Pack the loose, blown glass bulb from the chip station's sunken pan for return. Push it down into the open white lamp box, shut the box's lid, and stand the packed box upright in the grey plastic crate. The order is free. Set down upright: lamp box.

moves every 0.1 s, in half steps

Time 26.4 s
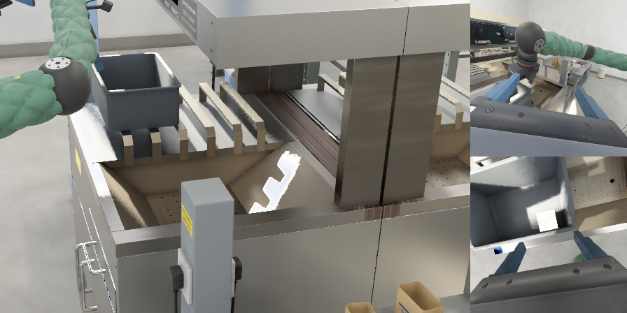C525 R414672755532594511532501405095e417639625 L362637757580507441441517421110e274748767

R492494494
hold
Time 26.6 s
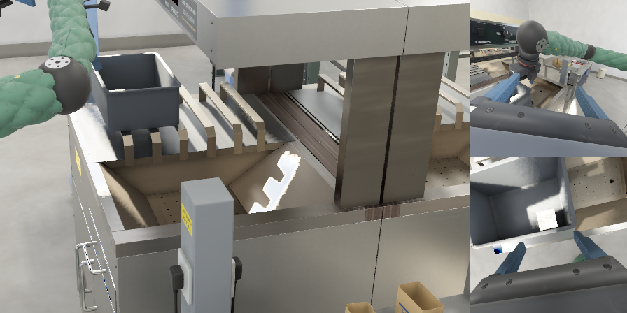C525 R413671755532594511532500405095e417639625 L362638757580507441441517421110e274748767

hold
hold
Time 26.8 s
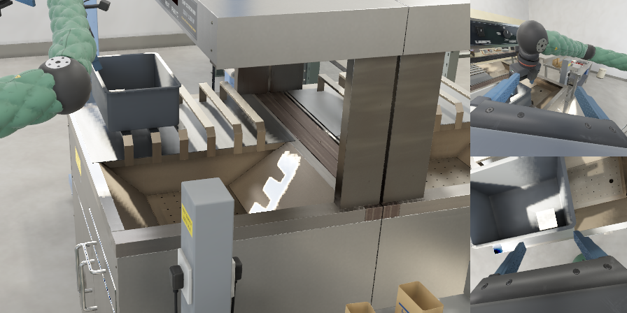C525 R413671755532594511532500405095e417639624 L362638757580507441441517421110e274748767

hold
hold
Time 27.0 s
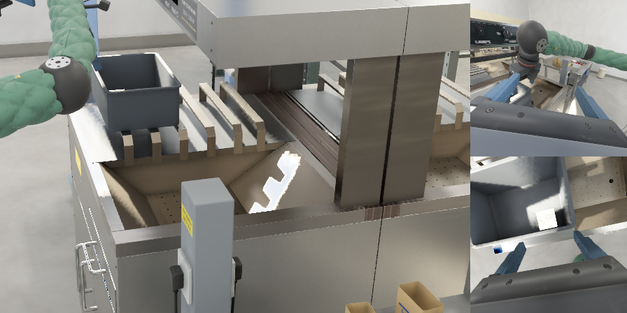C525 R413671755532594511532500405095e417639624 L362637757581507441441517421110e274748767

hold
hold
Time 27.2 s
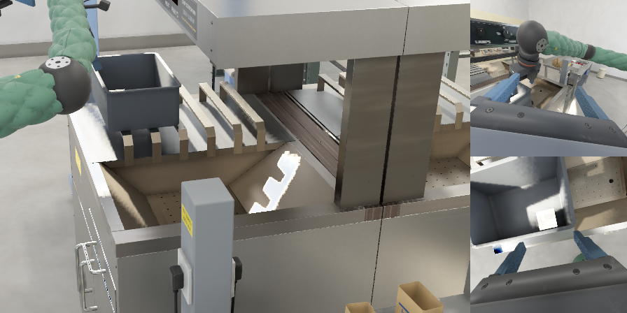C525 R413671755532594511532500405095e417639624 L362637757581507441441517421110e274748767

done
